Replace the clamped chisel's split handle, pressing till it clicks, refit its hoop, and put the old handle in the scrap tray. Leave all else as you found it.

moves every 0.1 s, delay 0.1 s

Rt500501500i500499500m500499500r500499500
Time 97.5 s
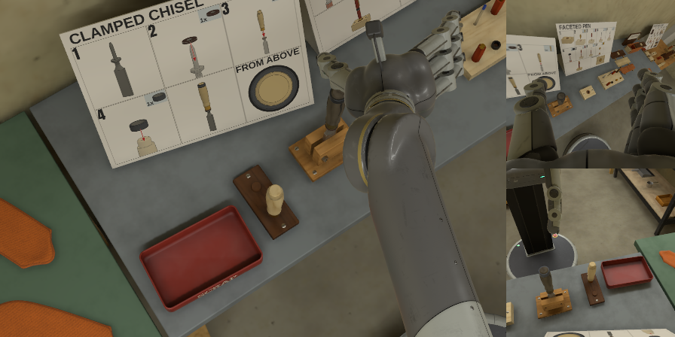C569 R547721379515558580596472502152t500408676i530590678m500590678r470590678e561670228

R499503499t500509500i500491500m500491500r500491500
R498508497500500501500t500512500i500488500m500488500r500488500
R496518495501499503500t500511499i500489499m500489499r500489499
R493528491501499506500t500508499i500490499m500490499r500490499
R491537488502499507500t500507500i500489500m500489500r500489500
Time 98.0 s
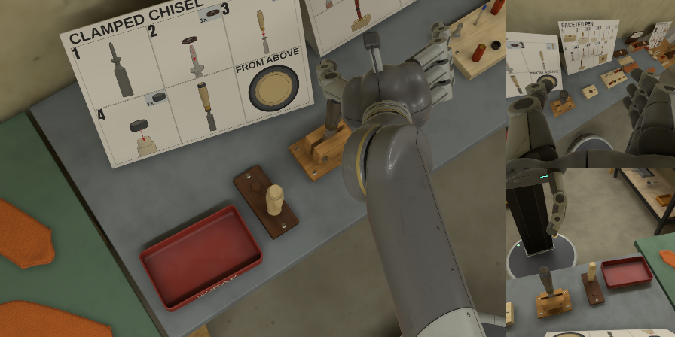C569 R545728376512558580597477502131t500421676i530575678m500575678r470575678e560672226

R489543487502498508500t500506500i500488500m500488500r500488500
R489546486502498508500t500507500i500488500m500488500r500488500
R489546485502498508500t500507499i500488500m500488500r500488500
R489545485502498508500t500508499i500488500m500488500r500488500
R489543486501498508500t500509499i500488500m500488500r500488500
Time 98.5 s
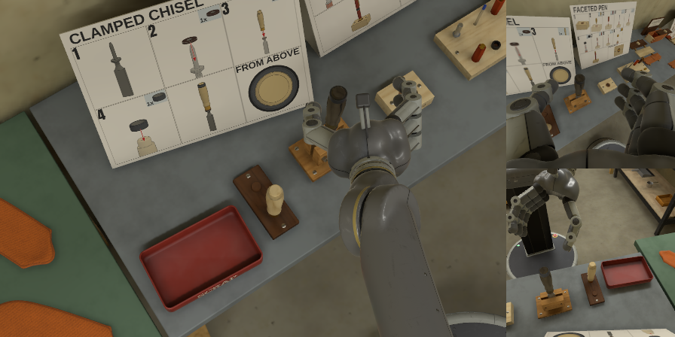C569 R539750369502556583599490504106t500430676i530559678m500559678r470559678e558678222

R492536489501498507500t500510500i500488500m500488500r500488500
R494526492501498505500t500510500i500490500m500490500r500490500
R496517494500499503500t500511500i500495500m500495500r500495500
R498509497t500511500i500497500m500497500r500497500
R499504499t500511500i500498500m500498500r500498500
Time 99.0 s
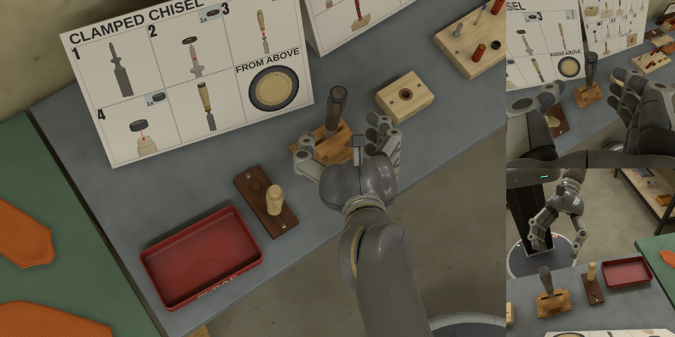C569 R535766365495554584600499506079t500443676i530545678m500545678r470545678e556682221

Rt500501500i500499500m500499500r500499500
Rt500508499i500494499m500494499r500494499
Rt500504500i500499500m500499500r500499500
Rt500506500
R500502503500500501500t500505500i500496500m500496500r500496500
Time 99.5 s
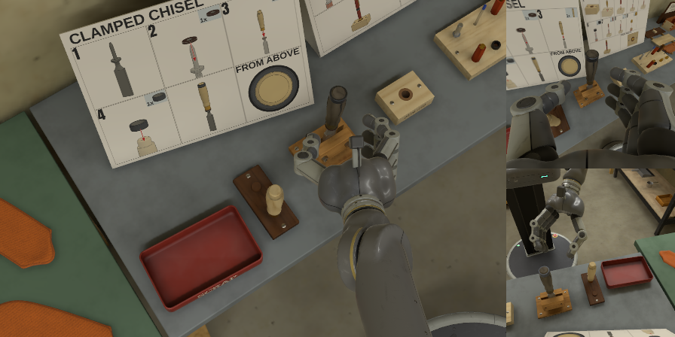C569 R535766364495555584600499506066t500453676i530542678m500542678r470542678e556681221

R500504506t500505500
R500509514t500505500i500496500m500496500r500496500
R498513522t500505500
R498517527t500505500i500498500m500498500r500498500
R499518528t500502500i500499500m500499500r500499500
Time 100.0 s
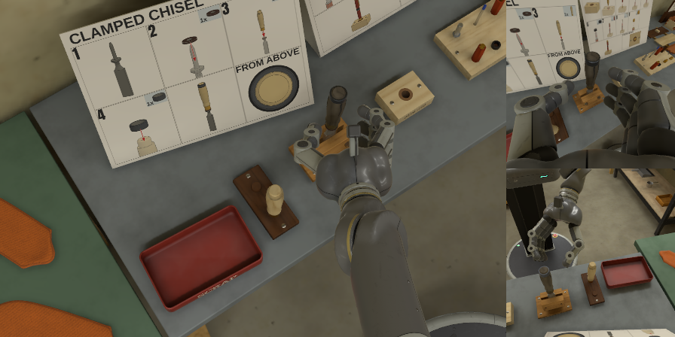C569 R534772374495554584600500506055t500459676i530538678m500538678r470538678e550681234

R499515524t500505500i500497500m500497500r500497500
R498511519t500500501i500501500m500501500r500501500
R499507512t500499500i500501500m500501500r500501500
R500504507t500498500
hold
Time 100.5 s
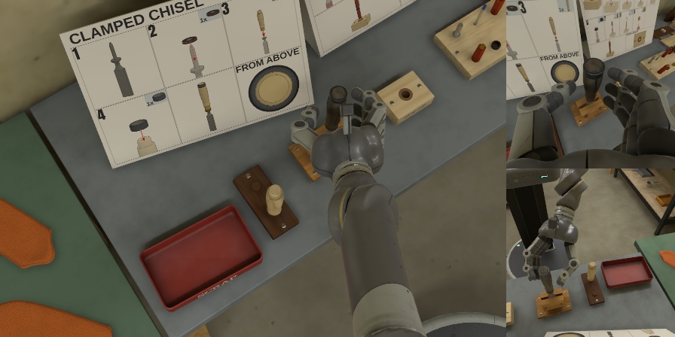C569 R533778383495554584600500506053t500461676i530537678m500537678r470537678e545681245

R500500501
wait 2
Rt500501500
Rt500509500i500491500m500491500r500491500
Rt500512500i500488500m500488500r500488500
Rt500512500i500488500m500488500r500488500
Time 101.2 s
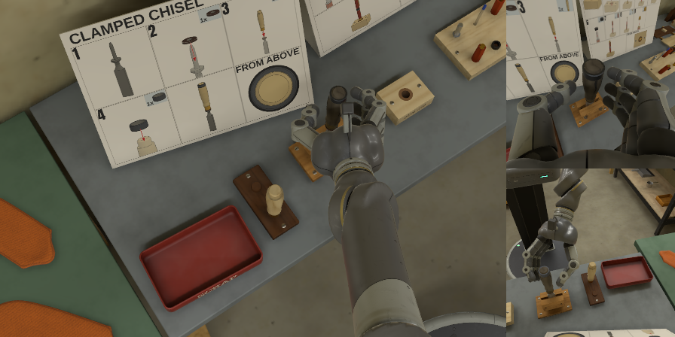C569 R533778383494554584600500506042t500466676i530531678m500531678r470531678e545680247

Rt500512500i500488500m500488500r500488500
Rt500505500i500497500m500497500r500497500
Rt500506498i500498499m500498499r500498499
Rt500512495i500496498m500494497r500496498
Rt500520491i500491497m500489496r500491497
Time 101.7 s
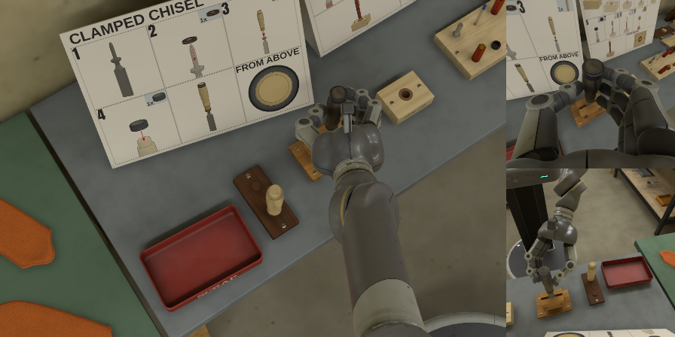C569 R533778383494554584600500506026t500476675i530523677m500525678r470523677e545680247

R500498500i500491497m500488496
R501494499t500519492i500489497m500485496r500492498
R501490499
R501486500m500484496
R501482499m500484495
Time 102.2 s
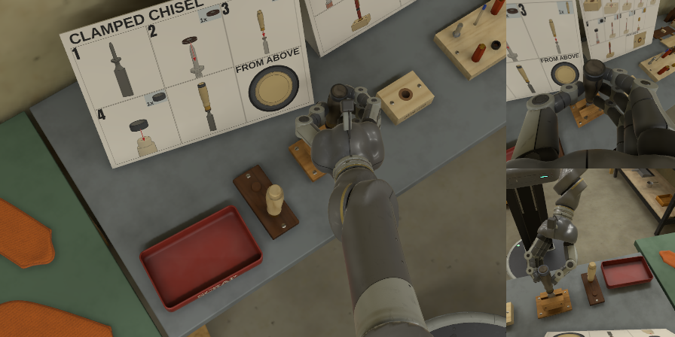C569 R533775383494555584600500506023t500478674i530521677m500524678r470516676e547679246

R500477501t500519493r500495498
R500476500
R500479500
R500488500
R500495500
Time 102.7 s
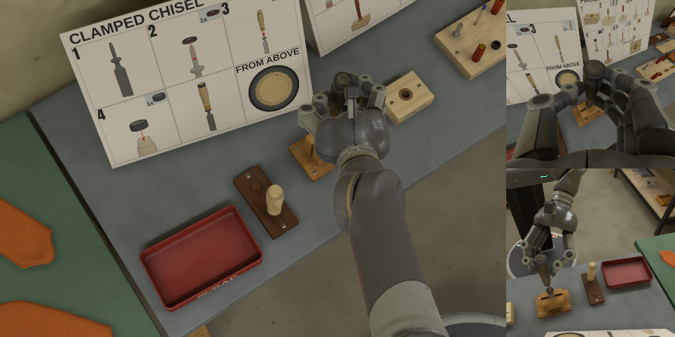C569 R533764383494555584600500507023t500478675i530520677m500524678r470516676e551674242

hold
hold
R501500500
R504500496
R509500490499500500500
R517501480498500500500
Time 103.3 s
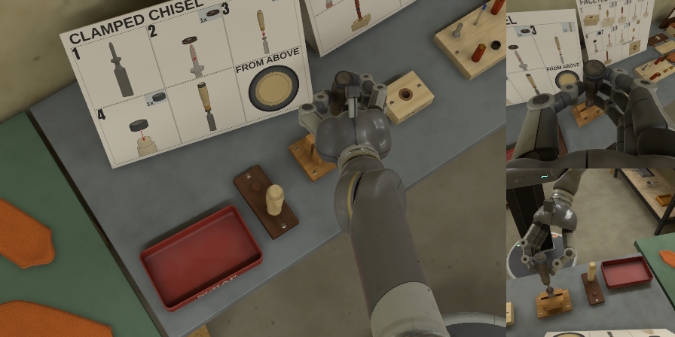C569 R534764382495555584600500506023t500478675i530520677m500524678r470516676e551674241

R525506472498500500500
R527517470498500500500e515489489
R524529473498500500500e506495497
R515541483498500500500e490507508
R507549492
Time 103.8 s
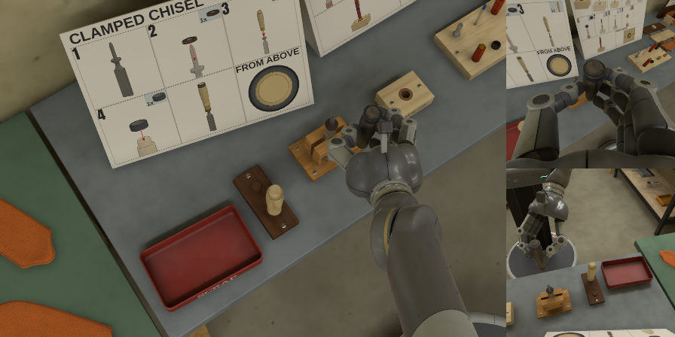C569 R547774368494558582600501507023t500479675i530520677m500524678r470516676e556670238

R502552498
R500551499
R501545499
R500538499e480527514
R500527500t500518493r500494498e486521509
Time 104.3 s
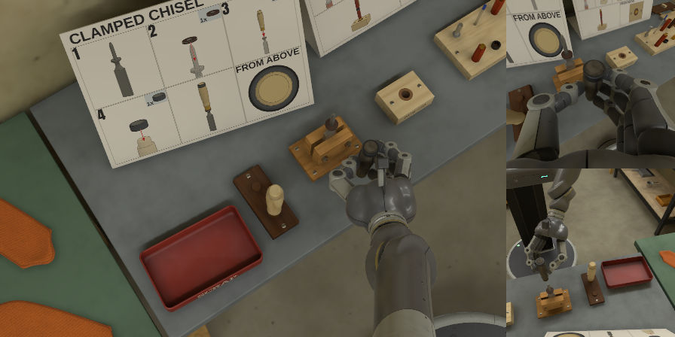C569 R548800367494558581600501506023t500479675i530520677m500524678r470516676e541687248

R500517500
R500510499
R501506500
R500503500
hold
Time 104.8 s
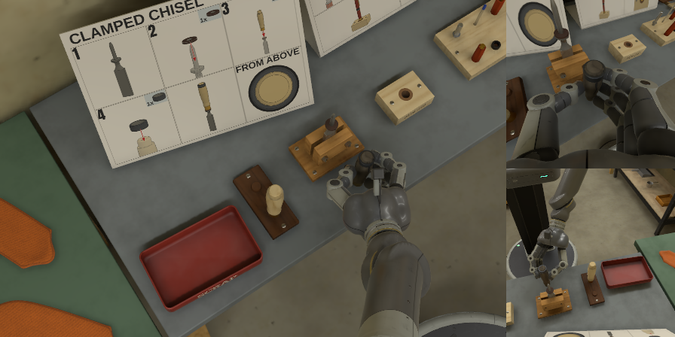C569 R548808367494558581600501507023t500478675i530520677m500524678r470516676e539691249

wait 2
R500502500t500509497i500495498m500492498r500497499
Rt500500501i500499500m500499500r500499500
Rt500498500i500502500m500501500r500502500
Rt500497500i500503500m500503500r500503500
Rt500497499i500504500m500504500r500505500
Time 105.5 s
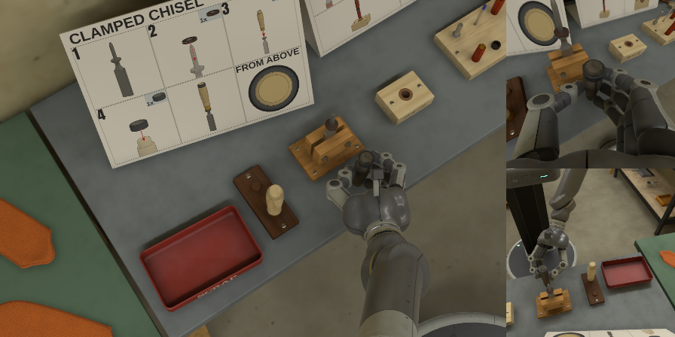C569 R548808366494558581600501507026t500476675i530522677m500526679r470516676e539691250

Rt500492500i500508500m500508500r500511501
Rt500483501i500516501m500515500r500520502
Rt500483501i500516501m500512500r500520502
hold
hold
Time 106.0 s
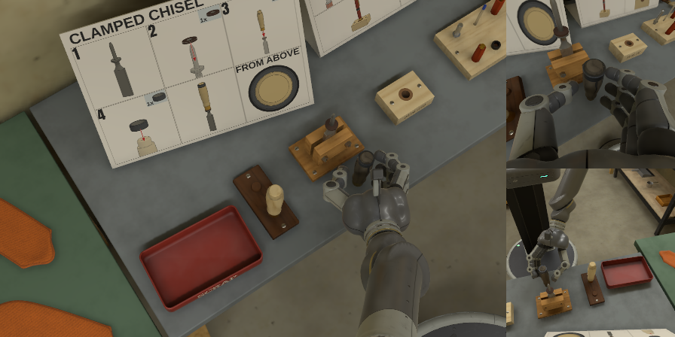C569 R548809367494558581600501507056t500461676i530538678m500540679r470537678e539691250

Rr500503500
Rt500498500
R501497496
R501493491
R500485482
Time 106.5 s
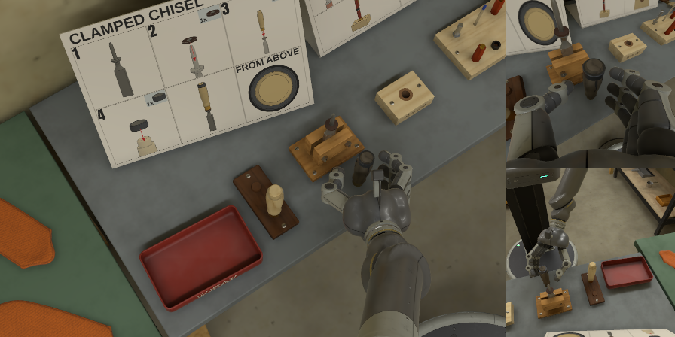C569 R548808365494558581600501507061t500457676i530541678m500541679r470541678e539691249

R497479474500499500500
R490475469501498500500
R481475468502498500500
R470479472503496500500e524514439
R462484477503495500500e520524445
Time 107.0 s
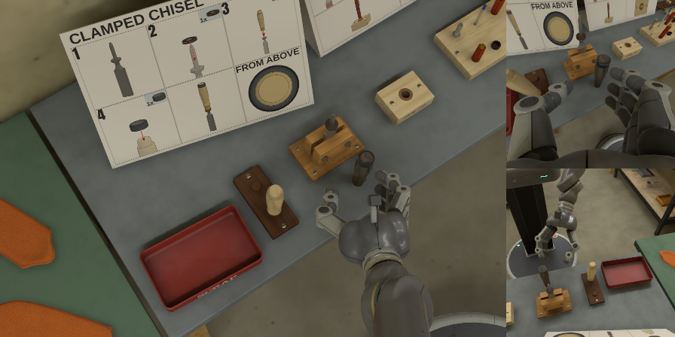C569 R540795349490557582599501511062t500457676i530541678m500541679r470541678e552686222

R458486481503495500500
R457487481503494500500
R460488481503494500500
R464489484503495500500
R473491488502496501500
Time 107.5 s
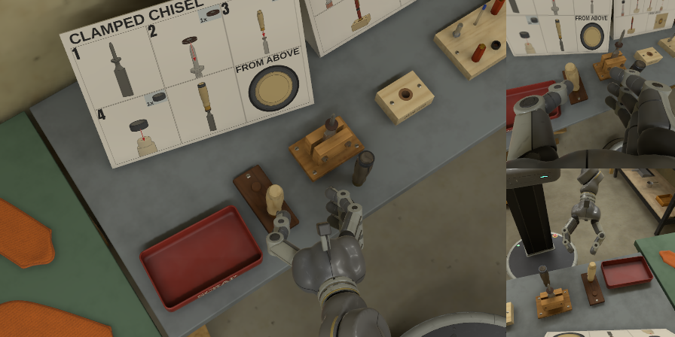C569 R518788338482553583598500521062t500457676i530541678m500541679r470541678e561702201

R482494492502497501500
R489497496
R495498498
R498499500
hold
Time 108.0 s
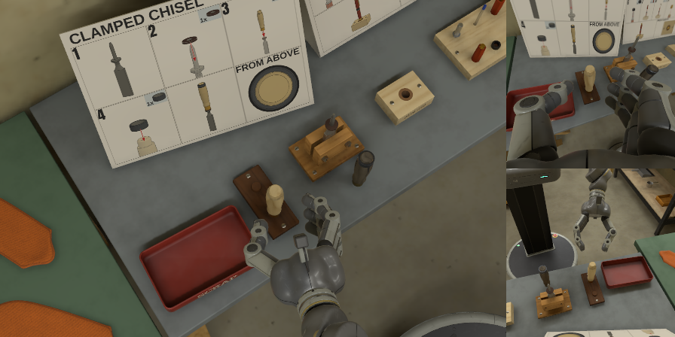C569 R512786336479551583597500524062t500456676i530541678m500541679r470541678e562707197

hold
hold
R499504504t500504500i500497499m500496499r500496500
R497508510t500505499r500497500
R494515519500500499500t500503500i500497500m500497500
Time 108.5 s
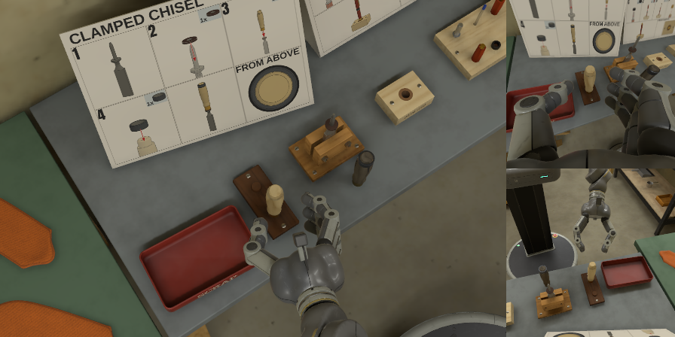C569 R512787337479551583597500524059t500458676i530540678m500540678r470540678e561707198

R492520526t500506499i500497500m500497500r500497500
R493520525t500513498i500493499m500493499r500493499
R495516520t500500501i500499500m500499500r500499500
R497509512i500501500m500502500
R498505506i500503501
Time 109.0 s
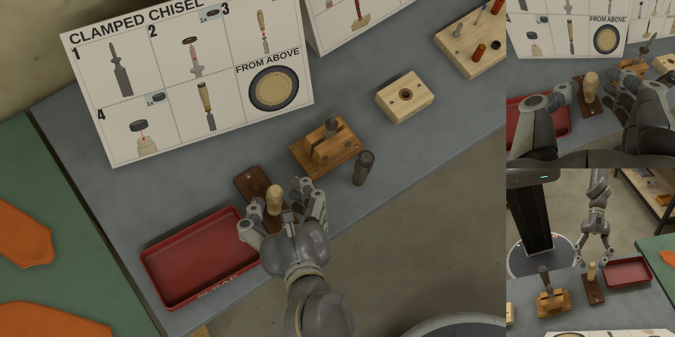C569 R508797349480551583597499523048t500464676i530536678m500536678r470536678e548708213

Rt500496500
R501500501
hold
hold
Rt500504500i500496500m500496500r500496500
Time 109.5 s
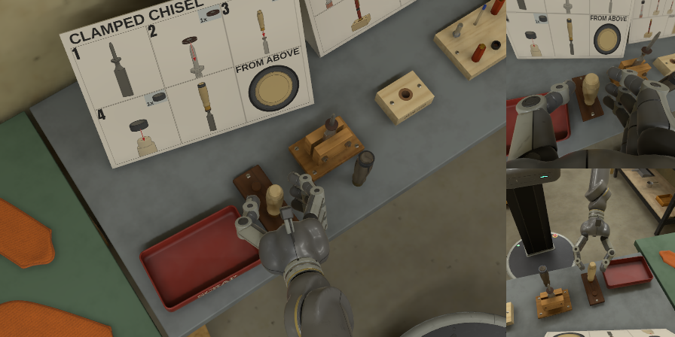C569 R508797350480551583597500524054t500460676i530537678m500538678r470537678e548707214

Rt500512500i500488500m500489500r500488500
Ri500488500m500489500
Rt500512500i500488500m500489500r500488500
Rt500512500i500489500m500489500r500489500
Rt500503500i500498500m500499500r500499500
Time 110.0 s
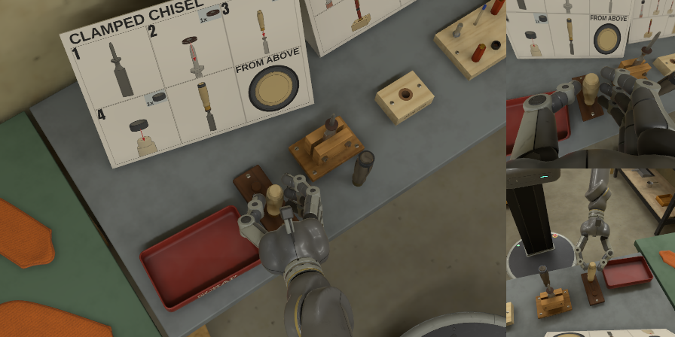C569 R508797350480551583597500524028t500474676i530522678m500525678r470522678e548707214

Rt500509496i500496498m500496498r500497498
Rt500517493i500493497m500490496r500494497
R500499500t500521491i500490496m500486496r500490497
R500493500m500484495r500491497
R500486500t500519492i500491497m500482494r500490497
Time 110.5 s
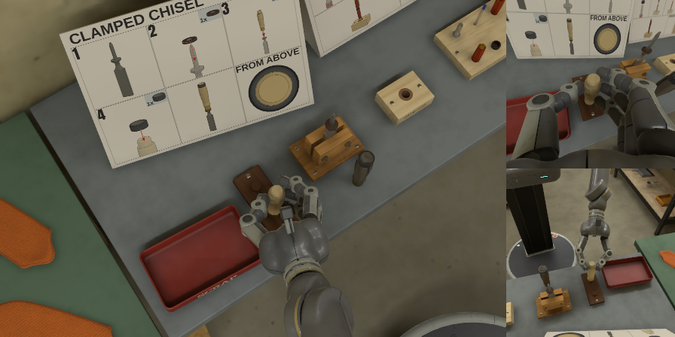C569 R508796350480552583597499524025t500478674i530518676m500526678r470519677e548706214

R500477501
R501469502
R502460503
R504452505
R506449508
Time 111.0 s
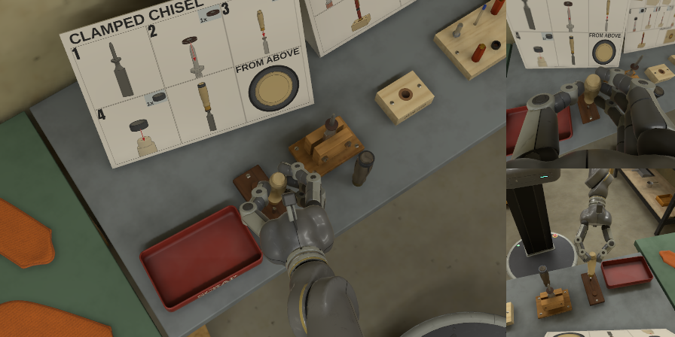C569 R509777351480552583597500524024t500478674i530516676m500526678r470518677e554694213

R509450512500501500500
R515455520499503500500e510473509
R521462527499505500500e504476516
R527474535499507500500e497481524
R529486540499508500500e491485530
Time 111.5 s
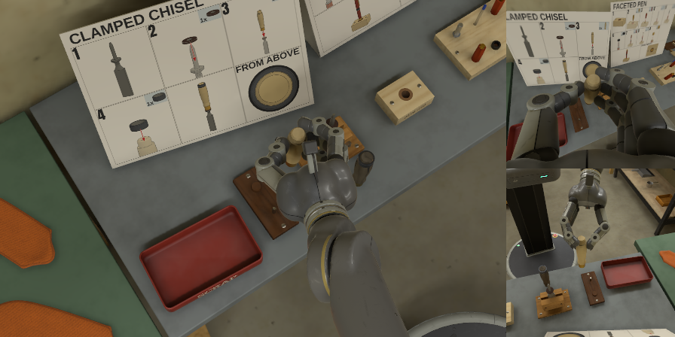C569 R517756361484553583598500519024t500478674i530516676m500526678r470518677e559681217

R530495541499508500500
R529500538499507500500
R524504529500504500500
R516506520500502500500
R509505511
